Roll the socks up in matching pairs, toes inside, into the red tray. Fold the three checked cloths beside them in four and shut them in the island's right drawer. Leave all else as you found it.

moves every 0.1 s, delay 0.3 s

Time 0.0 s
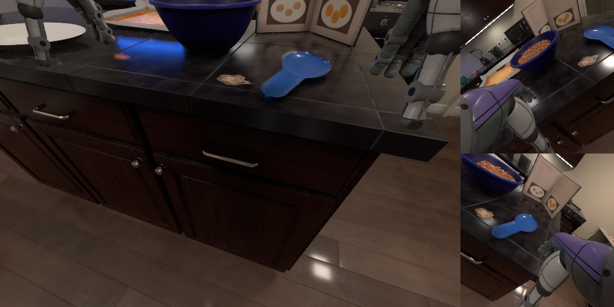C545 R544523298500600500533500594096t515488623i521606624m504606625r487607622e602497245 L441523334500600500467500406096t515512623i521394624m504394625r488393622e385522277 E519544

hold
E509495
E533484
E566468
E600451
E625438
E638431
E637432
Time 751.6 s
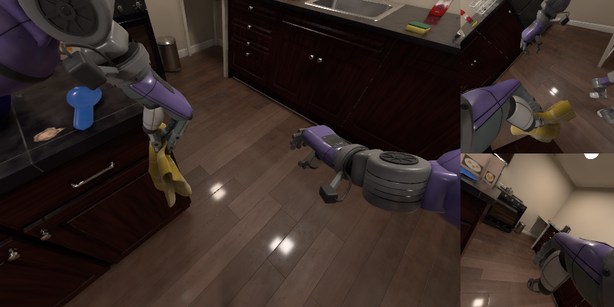C552 R544596325490593536476463590030t515524624i521569625m504569625r488570622e621536256 L469568308467593482418463457000t515461625i522448626m502452625r488453622e397528281 E500552

B500500568
B500500564
B500500562
B500500559
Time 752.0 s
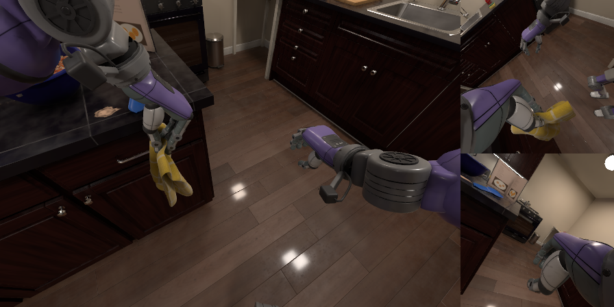C552 R544596325490593536476463590030t515524624i521569625m504569625r488570622e621536256 L469568308467593482418463457000t515461625i522448626m502452625r488453622e397528281 E500552

B500500556
B500500553
B500500549
B500500545
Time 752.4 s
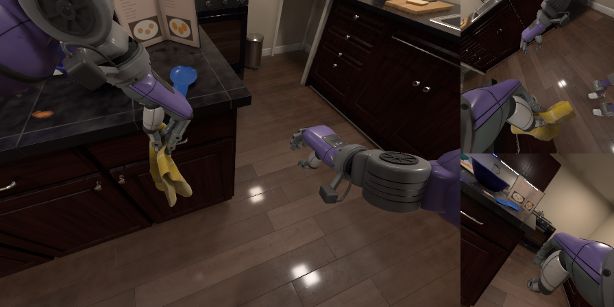C552 R544596325490593536476463590030t515524624i521569625m504569625r488570622e621536256 L469568308467593482418463457000t515461625i522448626m502451625r488453622e397528281 E500552

B500500543
B500500539
B500500535
B500500531
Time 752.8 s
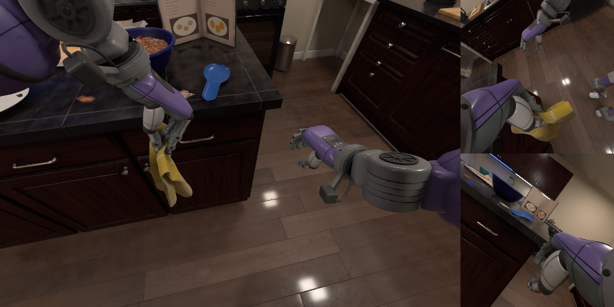C552 R544596325490593536476463590030t515524624i521569625m504569625r488570622e621536256 L469568308467593482418463457000t515461625i522448626m502451625r488453622e397528281 E500552

B500500528
B500500525
B500500521
B500500517
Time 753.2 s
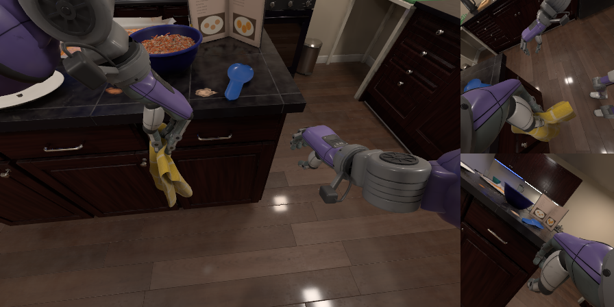C552 R544596325490593536476463590030t515524624i521569625m504569625r488570622e621536256 L469568308467593482418463457000t515461625i522448626m502451625r488453622e397528281 E500552

B500500512
B500500509
B500500505
hold
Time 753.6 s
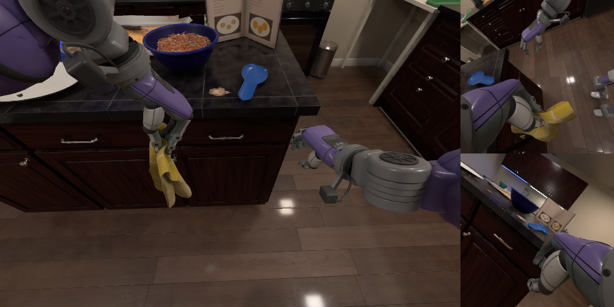C552 R544596325490593536476463590030t515524624i521569625m504569625r488570622e621536256 L469568308467593482418463457000t515461625i522448626m502451625r488453622e397528281 E500552

hold
hold
hold
hold
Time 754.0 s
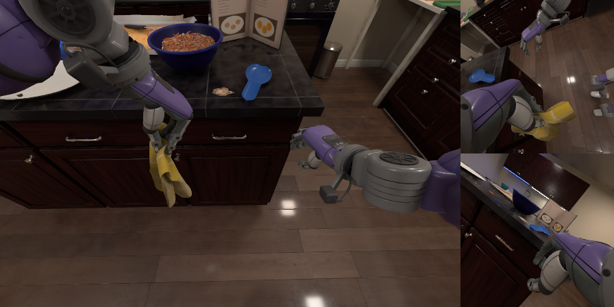C552 R544596325490593536476462590030t515524624i521569625m504569625r488570622e621536256 L469568308467593482418463457000t515461625i522448626m502451625r488453622e397528281 E500552

hold
hold
hold
hold
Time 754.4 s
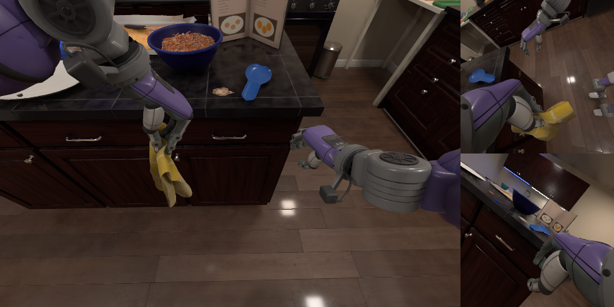C552 R544596325490593536476462590030t515524624i521569625m504569625r488570622e621536256 L469568308467593482418462457000t515461625i522448626m502451625r488453622e397528281 E500552

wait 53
R490505506502501500500m500501500 L492500504500503501500
R480510511504503501500 L485501507500505501500
R473513514506503501500 L480501510499506502500
R475512514506504501500 L480501510499506502500
R475512514506504500500 L481501509500507502500
